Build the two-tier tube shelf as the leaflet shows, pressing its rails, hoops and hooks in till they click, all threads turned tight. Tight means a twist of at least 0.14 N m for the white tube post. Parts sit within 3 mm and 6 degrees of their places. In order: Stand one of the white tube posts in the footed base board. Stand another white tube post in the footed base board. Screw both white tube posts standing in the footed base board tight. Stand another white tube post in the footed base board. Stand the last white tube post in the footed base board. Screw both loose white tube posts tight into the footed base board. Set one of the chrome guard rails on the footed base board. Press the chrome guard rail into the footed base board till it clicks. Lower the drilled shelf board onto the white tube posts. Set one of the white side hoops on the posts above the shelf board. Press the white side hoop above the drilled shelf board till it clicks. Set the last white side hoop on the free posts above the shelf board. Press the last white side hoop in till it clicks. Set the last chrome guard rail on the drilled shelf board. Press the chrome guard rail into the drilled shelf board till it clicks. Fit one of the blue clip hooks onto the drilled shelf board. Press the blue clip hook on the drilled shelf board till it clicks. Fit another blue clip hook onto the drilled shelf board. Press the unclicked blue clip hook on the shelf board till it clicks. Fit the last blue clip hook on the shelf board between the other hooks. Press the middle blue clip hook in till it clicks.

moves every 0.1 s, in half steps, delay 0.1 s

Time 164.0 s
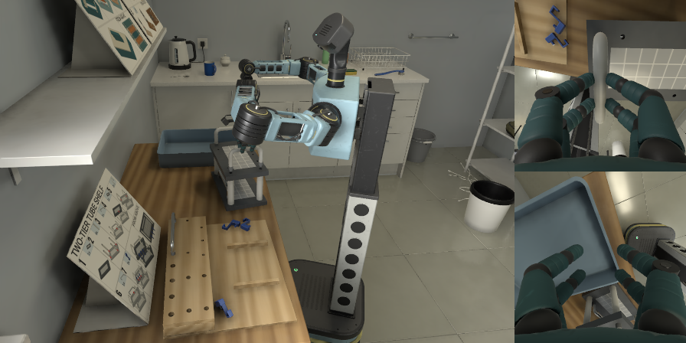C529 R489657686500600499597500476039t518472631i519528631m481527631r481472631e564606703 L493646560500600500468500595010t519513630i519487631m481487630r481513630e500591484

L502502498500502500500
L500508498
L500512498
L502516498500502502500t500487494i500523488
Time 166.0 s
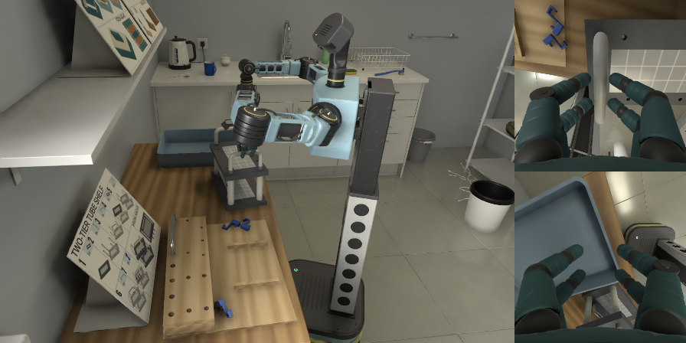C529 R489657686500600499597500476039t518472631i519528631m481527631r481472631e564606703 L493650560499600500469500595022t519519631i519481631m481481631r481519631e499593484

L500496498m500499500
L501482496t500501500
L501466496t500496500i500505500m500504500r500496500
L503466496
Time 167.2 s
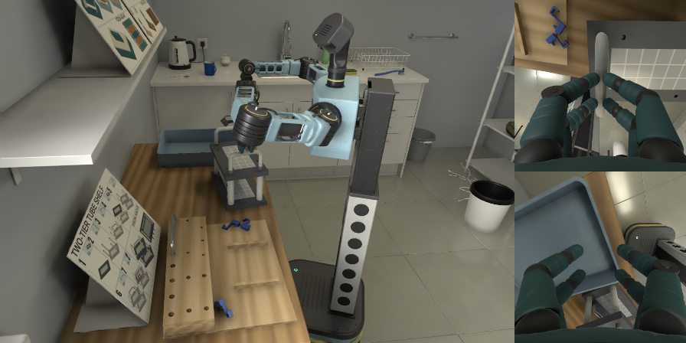C529 R489657686500600499597500476039t518472631i519528631m481527631r481472631e564606703 L493647560500600500468500595000t519509631i519493631m481491631r481510631e499592484

L502518498t500501500i500499500m500504500r500499500
L502522498t500496498i500508496m500507497r500493497
L502526498i500509496
L500526498m500507497
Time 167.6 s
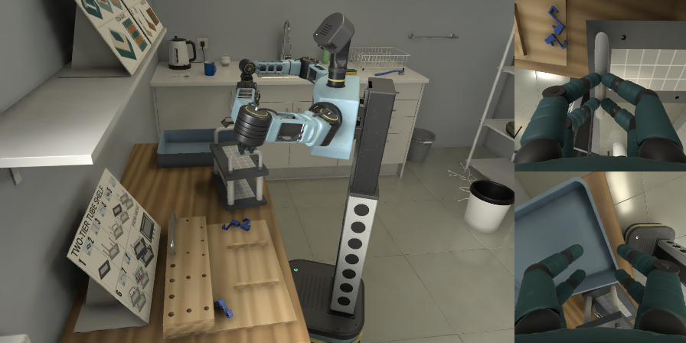C529 R490657686500600499597500476039t518472631i519528631m481527631r481472631e564606703 L493648560499600500468500595000t519508630i519493630m481492630r481508630e499592484

L500526498
L500524498
L500518498
L500506498
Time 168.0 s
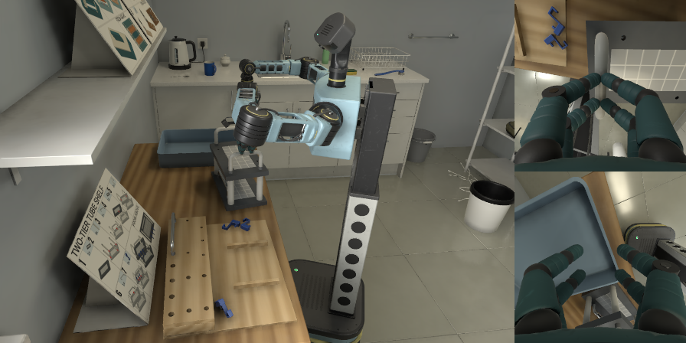C529 R490657686500600499597500476039t518472631i519528631m481527631r481472631e564606703 L493648560499600500468500595000t519508630i519493630m481492630r481508630e499592484

L500494498
L500480498e504486501
L502468498
L502464498t500496499r500495498
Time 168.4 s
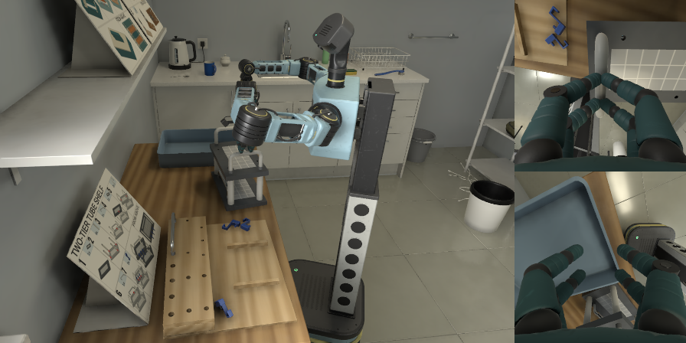C529 R489658686500600499597500476039t518472631i519528631m481527631r481472631e564606703 L492646560500600500468500595000t519507630i519495630m481494630r481507630e499592484

L504468499t500495498i500508496m500506497r500493497
L504480499t500497501i500501501m500502501r500498502
hold
Lr500497501
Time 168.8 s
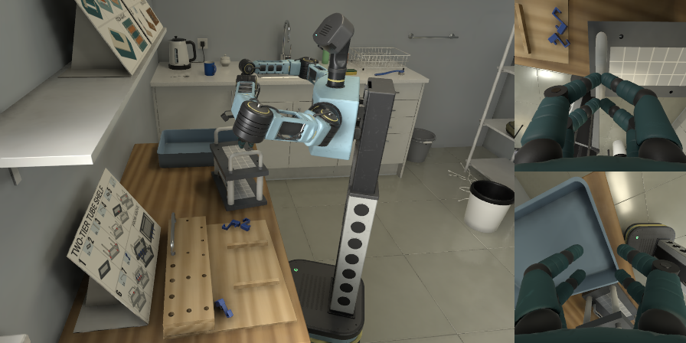C529 R490657686500600499597500476039t518472631i519528631m481527631r481472631e564606703 L493641560500600500468500595000t519507631i519494632m481493631r481507631e500589484

Lt500488493i500520489m500519490r500482490
Lt500484491i500525485m500524486r500477486
Lt500490495i500516492m500516492r500485492
Lt500498499i500505497m500505497r500496498
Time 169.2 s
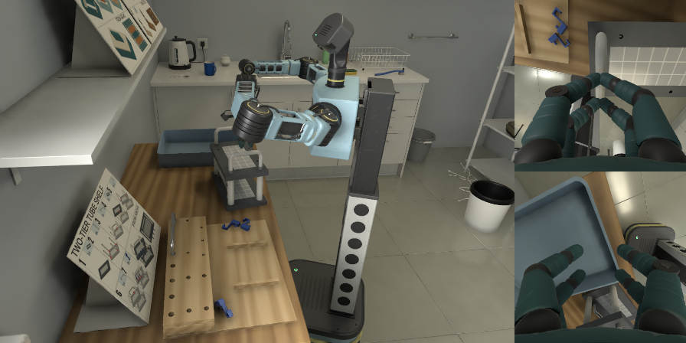C529 R489657686500600499597500476039t518472631i519528631m481527631r481472631e564606703 L493641560500600500468500595000t519505630i519495631m481495631r481505631e500589484

L500500498r500497498
L489502483500490500500t500501499i500501498m500501498r500500498
L473504464500480500500t500509500i500492500m500492500r500508500
L449510434500462500500t500514500i500485500m500485500r500514500
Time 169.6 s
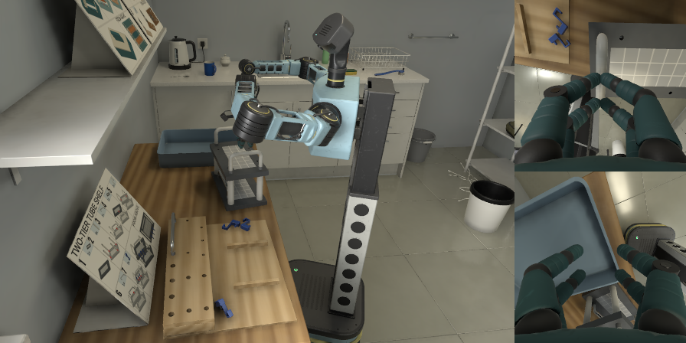C529 R489657686500600499597500476039t518472631i519528631m481527631r481472631e564606703 L491642558500600500465500594000t519509630i519493631m481493631r481508631e501590482

L425514409500446500500t500513501i500485501m500486501r500514501
L409518389500434500500i500490500r500509500
L399520378500426502500i500496500m500496500
L396520374500424502500r500501500
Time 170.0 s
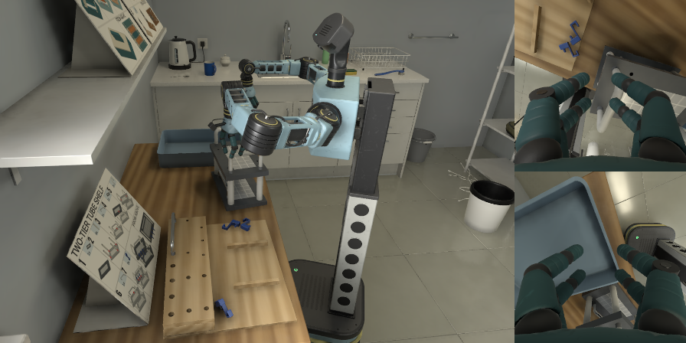C529 R489657686500600499597500476039t518472631i519528631m481527631r481472631e564606703 L480644545501600501440500580026t519521631i519479631m481480631r481521631e506594475

L392520371498422502500
L392520371498422502500t500499500e525516477
L392520371498422502500i500501500m500501500r500499500e515510487
L392520371498422502500e505506495
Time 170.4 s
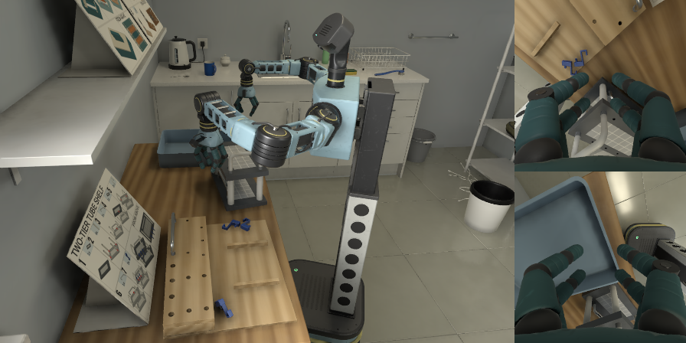C529 R489657686500600500597500476039t518472631i519528631m481527631r481472631e564606703 L460647522501600501410500543026t519521631i519479631m481479631r481521631e513600467

L394520371498422502500e493506505
L397530376498424502500e483504513
L404542384497430504500e478504518
L422564406497442504500
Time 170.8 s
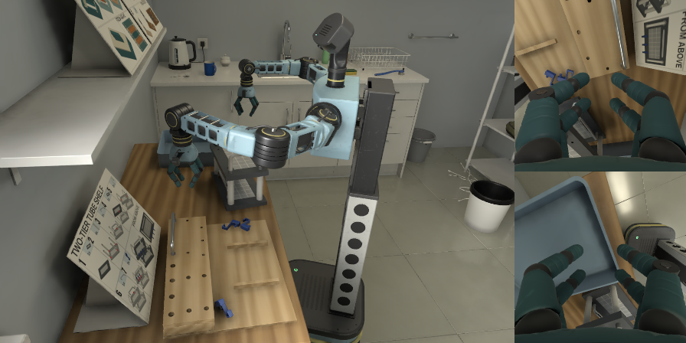C529 R489657686500600500597500476039t518472631i519528631m481527631r481472631e564606703 L443652502501600501400501502025t519521631i519479631m481480631r481521631e512601469

L445584433497458504500
L467602460497474504500
L486610481
L495600493
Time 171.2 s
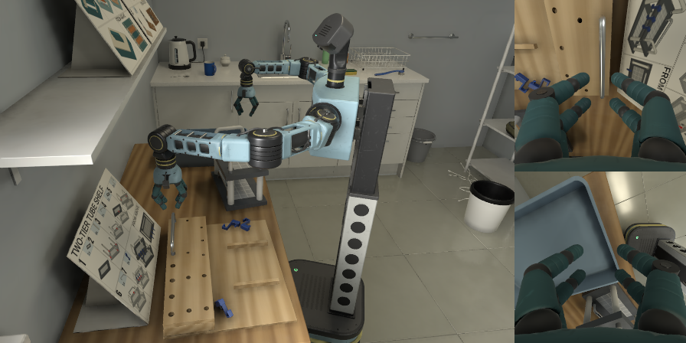C529 R489657686500600500597500476039t518472631i519528631m481527631r481472631e564607703 L435667493501600500402501482025t519521631i519480631m481480631r481521631e508604471

L500582498
L502552500
hold
L502508502
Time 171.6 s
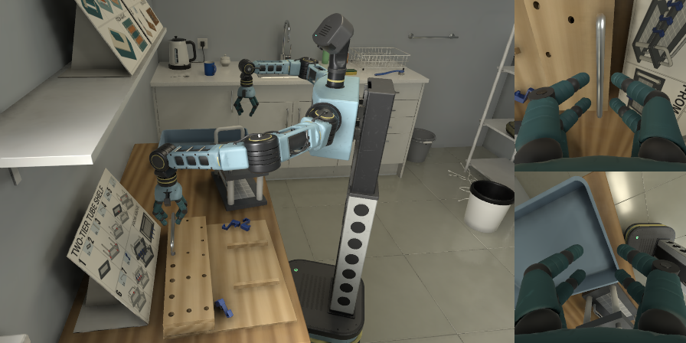C529 R489657686500600500597500476039t518472631i519528631m481527631r481472631e564607703 L435678493500600500402500482025t519521631i519480631m481480631r481521631e507607472

hold
hold
hold
hold
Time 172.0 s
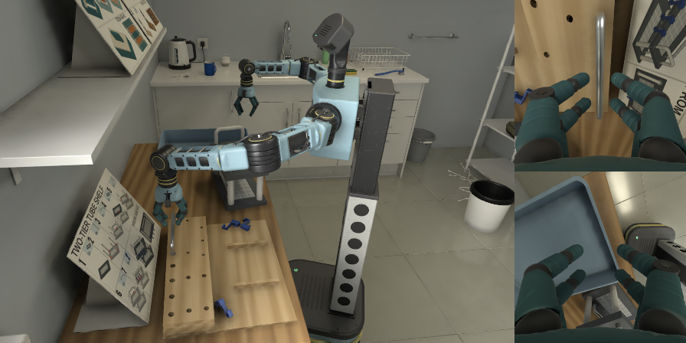C529 R489657686500600500597500476039t518472631i519528631m481527631r481472631e564607703 L435679493500600500402500482025t519521631i519480631m481480631r481521631e507607472

hold
L504498501
hold
hold
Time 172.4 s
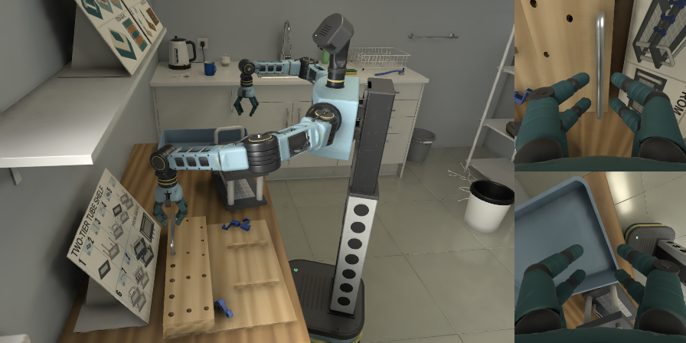C529 R489657686500600500597500476039t518472631i519528631m481527631r481472631e564607703 L435679493499600500402499482025t519521631i519480631m481480631r481521631e507607472

hold
L502514500
L502530500t500495500i500506500m500505500r500495500
L502542500
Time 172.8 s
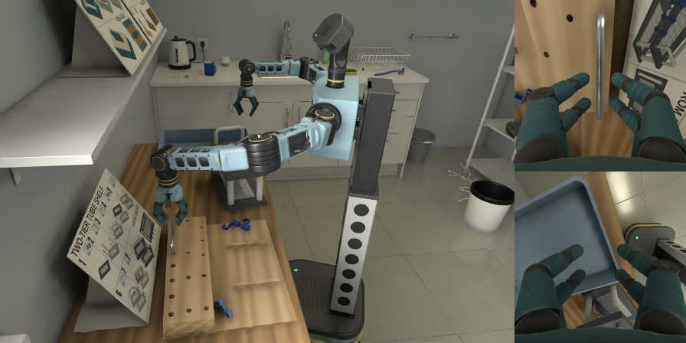C529 R489657686500600500597500476039t518472631i519528631m481527631r481472631e564607703 L435680493500600500402500482023t519519631i519481631m481481631r481520631e507608472

L502542500t500494500i500506500m500505500r500495500
L502530500t500494500i500506500m500505500r500495500
Lt500494500i500506500m500505500r500495500
Lt500494500i500506500m500505500r500495500
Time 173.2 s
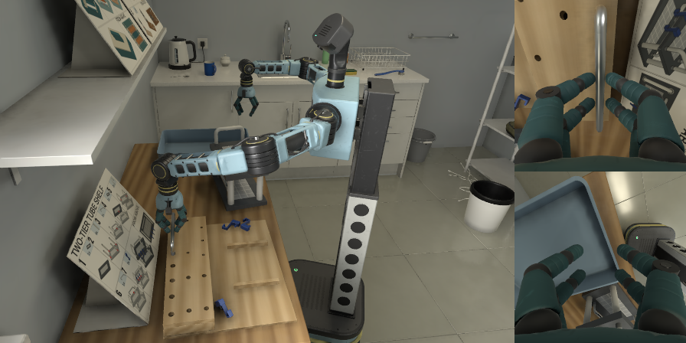C529 R489657686500600500597500476039t518472631i519528631m481527631r481472631e564607703 L435686493500600500402500482009t519512632i519487632m481487631r481513631e506609473

Lt500500499i500500499m500501500r500495500
Lt500495498i500508497m500506498r500494498
Lt500489495i500517492m500515493r500486493
Lt500484492i500525487m500523488r500478488
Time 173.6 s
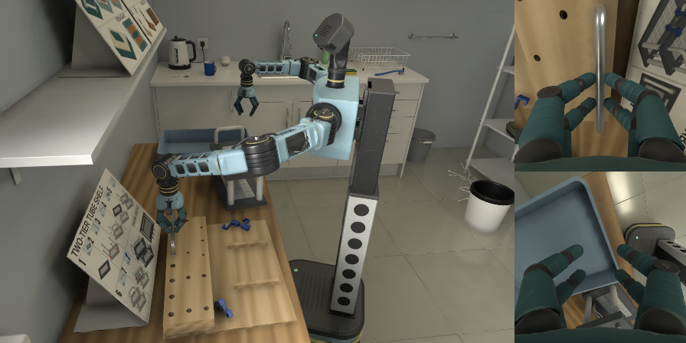C529 R489657686500600500597500476039t518472631i519528631m481527631r481472631e564607703 L435686493499600500402499482007t519511631i519488631m481488631r481511631e506609473

Lt500484492i500526486m500524487r500477487
Lr500478488
hold
hold
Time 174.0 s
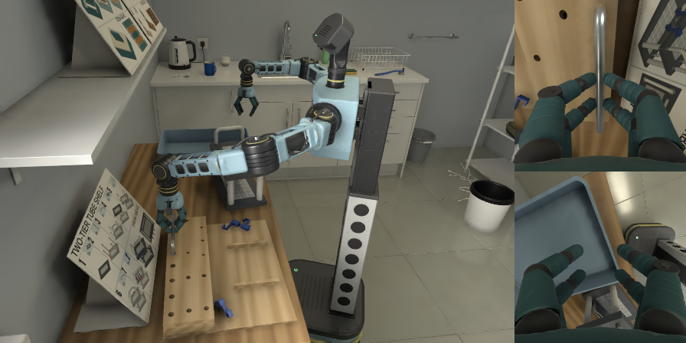C529 R489657686500600500597500476039t518472631i519528631m481527631r481472631e564607703 L435686493500600500402499482006t519510630i519489631m481489631r481511631e506609473

L504474501
L507448508
L516424538
L529416576500498500500
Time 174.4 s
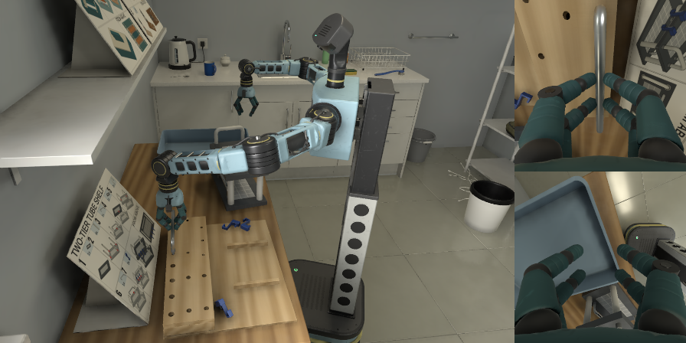C529 R489657686500600500597500476039t518472631i519528631m481527631r481472631e564607703 L435680494499600500402499482005t519510630i519489631m481489631r481511631e507608471

L543424613500496498500e497470505
L553434638500494498500
L556442651500494498500
L559446656500494498500
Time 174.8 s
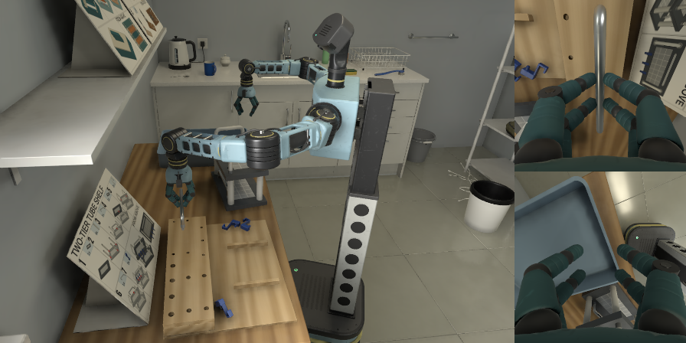C529 R489657686500600500597500476039t518472631i519528631m481527631r481472631e564606703 L442670511499600500402499480005t519510630i519489631m481489631r481511631e507604472

L559446656500494498500
L561446656500494498500e458468554
L561446656502494498500
L561446656502494498500
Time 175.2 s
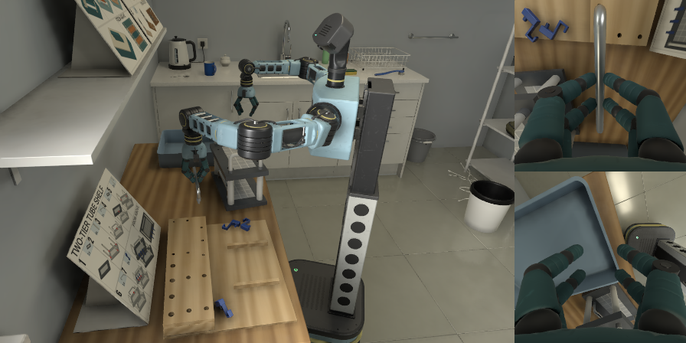C529 R489657686500600500597500476039t518472631i519528631m481527631r481472631e564606703 L452660540500600499403499476005t519510630i519489631m481489631r481511631e500599480

L561446656502494498500
L561446656502494500500
L559446656502494500500e459462608
L558450649502494500500
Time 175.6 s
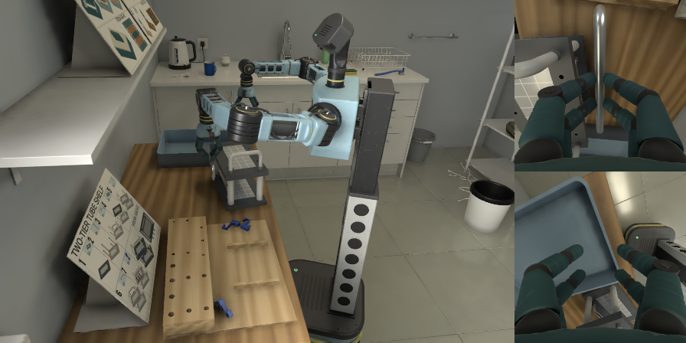C529 R489657686500600500597500476039t518472631i519528631m481527631r481472631e564606703 L460652562499600499404499473005t519510630i519489631m481489631r481511631e494595491

L552470632500494498500
L545496608
L528524569
L515540536
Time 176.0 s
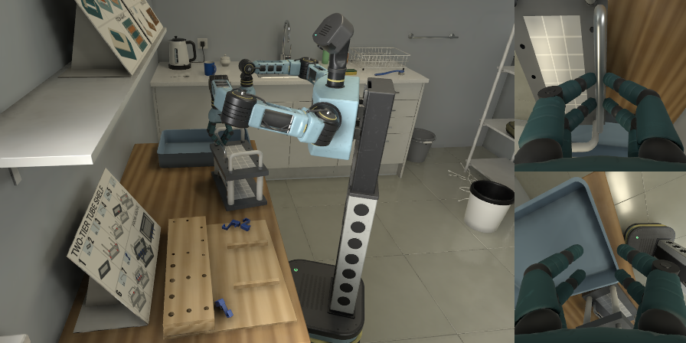C529 R490657686500600499597500476039t518472631i519528631m481527631r481472631e564606703 L468649584500600499405500470005t519510630i519489631m481489631r481511631e489590511

L506536509
hold
hold
L502502498502500500500
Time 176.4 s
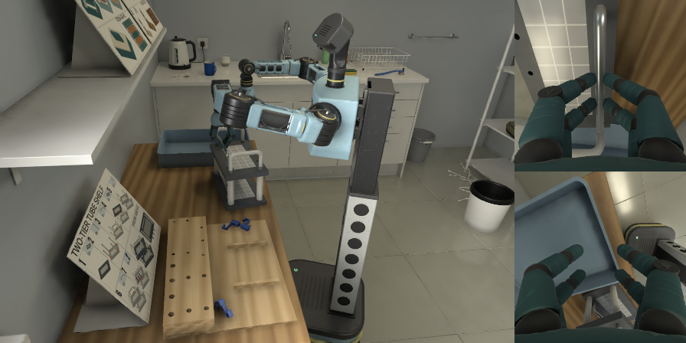C529 R489657686500600500597500476039t518472631i519528631m481527631r481472631e564606703 L469653586500600499405500470005t519510630i519489631m481489631r481511631e488592512

L502500498
hold
L503502496502500502500
L503506495501498504500t500486493
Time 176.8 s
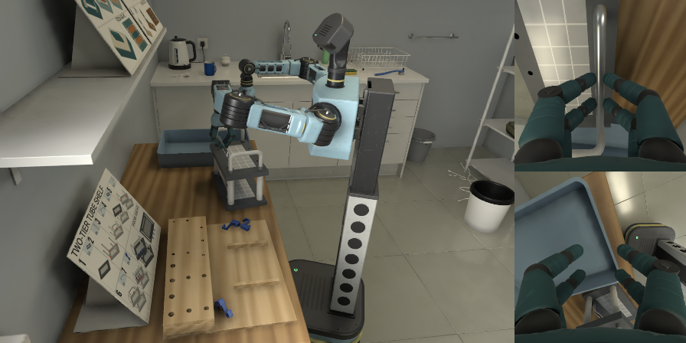C529 R489657686500600499597500476039t518472631i519528631m481527631r481472631e564606703 L469654586500600500405500470005t519510630i519489631m481489631r481511631e488592512

L503510495501498506500
hold
L503510496
L503514496
